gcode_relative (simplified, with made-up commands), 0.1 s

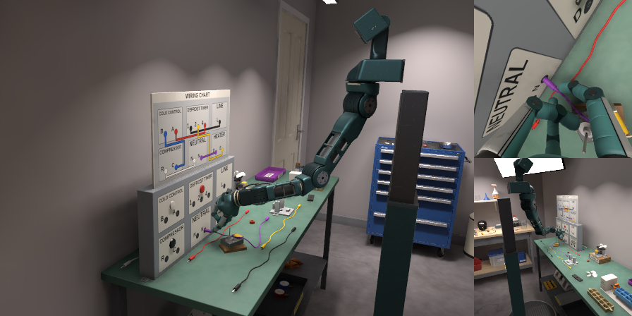R 559 351 921, 54 0 -84, -84 0 -54, 30, tips 0 30 107, 17 10 152, -17 10 153. Base. Camera -61 1586 1504, 38 -90 -21, -92 -40 3

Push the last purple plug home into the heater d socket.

G91 G1 X-8.6 Y-14.4 Z8.5 A0.3 B-0.1 C-2.7 S29.7
